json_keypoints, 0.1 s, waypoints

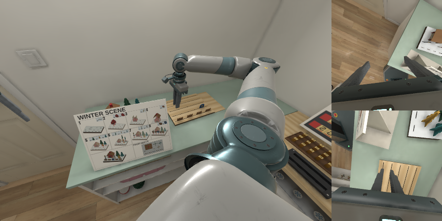R 423 -496 159, 1 0 -100, 92 -40 0, 22. L 683 160 309, 0 0 -100, 9 -100 -1, 128. Base. Head -47 44. Camera 111 -62 623, 49 -53 -70, -73 -68 0
{"right": {"points": [422.2, -496.9, 278.8, 403.6, -487.9, 158.7, 442.3, -505.0, 158.9]}, "left": {"points": [683.7, 159.1, 428.8, 689.6, 85.9, 308.4, 676.7, 233.4, 309.2]}, "base": [0.0, 0.0, 0.000], "head": [-0.822, 0.769]}

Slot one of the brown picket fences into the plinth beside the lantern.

{"right": {"points": [392.6, -517.0, 209.6, 372.6, -509.3, 89.7, 412.3, -523.9, 89.6]}, "left": {"points": [684.1, 160.1, 428.5, 689.2, 86.1, 308.6, 677.9, 233.7, 308.4]}, "base": [0.0, -0.4, 0.000], "head": [-0.819, 0.769]}
